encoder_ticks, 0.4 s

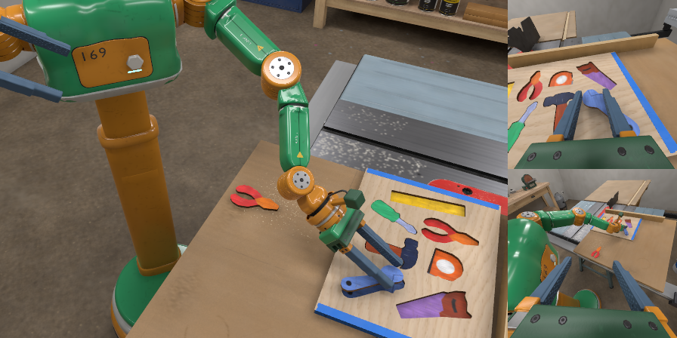R joints 71 59 -14 120 -49 90 8, 269 -85 381, 9 82 -56, 94 -26 -24, 80. L joints 68 32 -102 50 18 -51 -75, 576 367 59, 66 55 -52, 64 -77 0, 39. Torso joints 868. Camera 921 -17 768, -66 25 -71, 34 94 0
2857,2716,1886,3411,1485,3074,2142,80,2825,2416,887,2621,2250,1473,1195,39,868

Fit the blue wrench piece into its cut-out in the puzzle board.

2857,2716,1885,3411,1486,3074,2142,80,2820,2412,888,2597,2250,1491,1192,0,868
